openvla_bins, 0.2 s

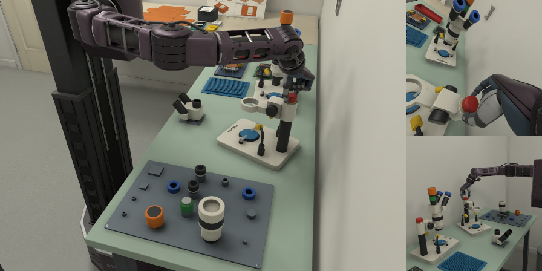R 249 -112 908, -4 81 58, 75 -36 56, 22, tips 12 16 104, 15 63 105, 6 38 58, -8 35 52, -19 34 47. Base. Camera 651, 0 -81 -59

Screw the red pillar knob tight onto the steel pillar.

128 128 128 128 128 128 45 120 132 128 136 124 128 128 128 128 128 128 128 128 128 128 128 128 128
